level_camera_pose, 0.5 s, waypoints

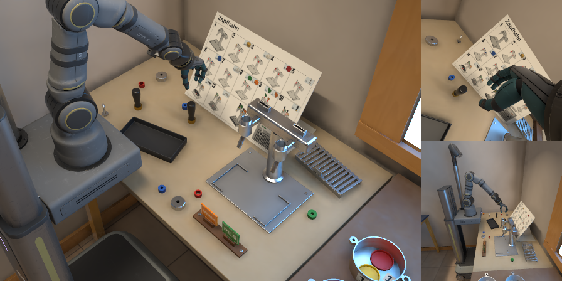R -44 1003 1164, -2 100 -5, 65 5 76, 34, tips 13 16 104, 20 63 105, 5 63 105. Base. Camera 1198, 1 73 68, 100 -1 0
R489751541498600495565505576034t500500500i500500500m500500500 B500500500

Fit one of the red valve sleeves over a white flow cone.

R457774577499600499551502586034i501500500
